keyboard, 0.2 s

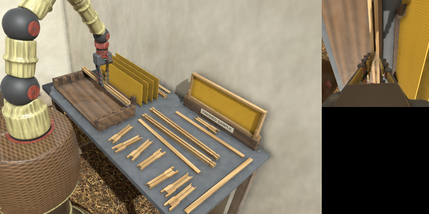R -265 791 1338, 0 100 0, 74 0 67, 24. Base. Camera 895, 5 58 82, 100 -8 0

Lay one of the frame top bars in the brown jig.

> f7 s2 x12
